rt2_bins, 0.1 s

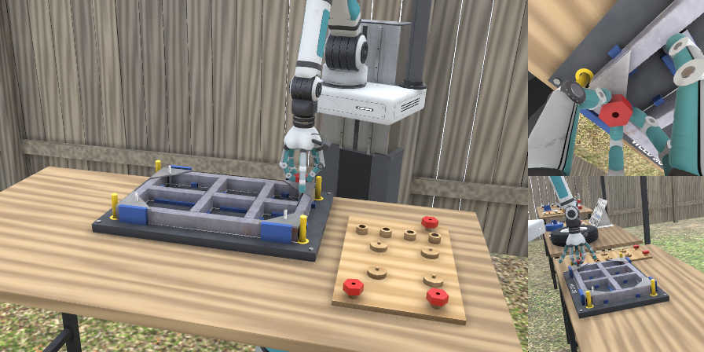R 380 56 74, 0 0 -100, 28 -96 0, 32, tips 0 -23 146, 88 -28 145, 14 19 146, -15 21 146, -94 -31 144. Base. Camera 1562 786 597, -76 -55 -35, -59 80 2

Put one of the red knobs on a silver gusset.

0 128 128 128 128 128 87 227 128 128 128 128 128 128 128 128 128 128 128 128 128 128 128 128 128 128
